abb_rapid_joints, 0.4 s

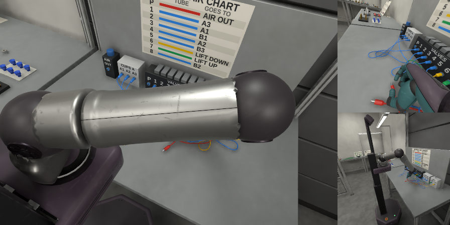R joints 69 75 40 97 -12 43 -82, 388 -115 933, -33 20 -92, 57 82 -3, 13, tips 17 27 106, 17 67 108, 7 43 74, -10 40 66, -22 40 59. Torso joints 882. Base. Camera -39 -272 1584, 61 23 -76, 42 -90 7
MoveAbsJ [68.6,74.8,40.4,97.5,-11.6,42.9,-82.3], vmax, fine, tool0;
g_MoveTo 13.0;
Set_thumb [17.1,27.2,106.5];
Set_index [17.2,67.1,107.6];
Set_middle [6.7,43.3,73.7];
Set_ring [-9.6,40.0,65.7];
Set_little [-21.5,39.5,59.3];
Set_torso [882.3];
Set_base [0.0,0.0,0.0];

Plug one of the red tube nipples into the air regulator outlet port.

MoveAbsJ [68.6,80.2,38.7,89.4,-16.5,53.5,-92.2], vmax, fine, tool0;
g_MoveTo 13.6;
Set_thumb [17.5,26.3,106.3];
Set_index [16.4,67.3,107.7];
Set_middle [6.7,43.3,73.8];
Set_ring [-9.6,39.9,65.7];
Set_little [-21.4,39.5,59.2];
